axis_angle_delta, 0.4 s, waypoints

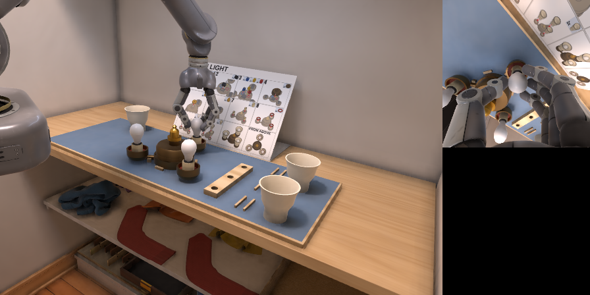R 628 195 116, 0 0 -100, 89 -45 0, 36, tips 0 -27 175, 30 19 176, 0 32 179, -30 19 176. Base. Camera 77 -646 440, 57 73 -38, 80 -60 6

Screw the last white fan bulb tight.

position: 0.2 0.0 0.0; rotation: -0.01 0.00 -1.00 49.7; gripper: 2.1; thumb: 0.0 1.2 -0.4; index: 0.0 0.0 0.0; middle: 0.0 -1.6 -0.4; ring: 0.0 0.0 0.0
base: 0.0 0.0 0.0
